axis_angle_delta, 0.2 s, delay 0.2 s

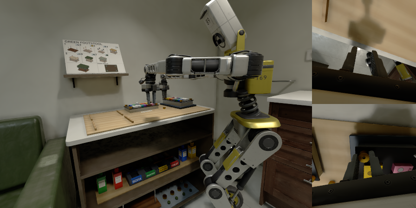R 498 -533 887, 0 0 -100, -53 -85 0, 23. L 517 -4 926, 0 0 -100, -67 -74 0, 31. Base. Camera 318 870 1075, 19 -97 -18, -98 -18 -4

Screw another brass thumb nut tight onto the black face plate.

right position: 0.0 0.0 0.0; rotation: 0.00 0.00 -1.00 40.9; gripper: 3.3
left position: 0.0 0.0 0.0; rotation: -0.14 -0.92 0.37 0.1
